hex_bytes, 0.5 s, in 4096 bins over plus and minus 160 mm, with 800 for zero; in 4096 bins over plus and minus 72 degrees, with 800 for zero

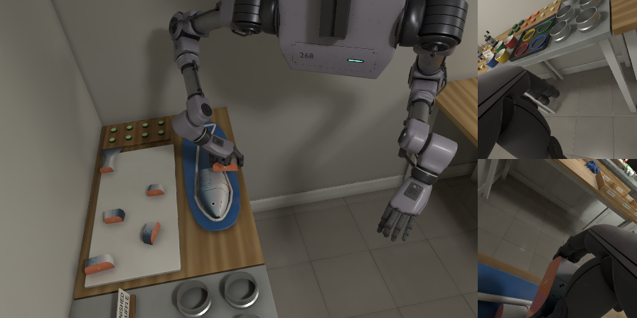R -120 925 977, 0 100 0, 100 0 -6, 79, tips 15 1 125, 25 93 126, 5 96 126, -12 42 56, -28 39 51. L 369 878 665, 0 100 0, 73 0 68, 96, tips 15 12 123, 26 -105 124, 5 -106 125, -16 -106 122, -40 -102 103. Base. Camera 1027, -5 68 73, 100 8 0

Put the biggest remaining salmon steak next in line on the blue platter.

9158B58047FA7FD6C7557800800800800800800800800800800800800800800800800800800800800800000800800800800800800800800800800800800800800800800800800
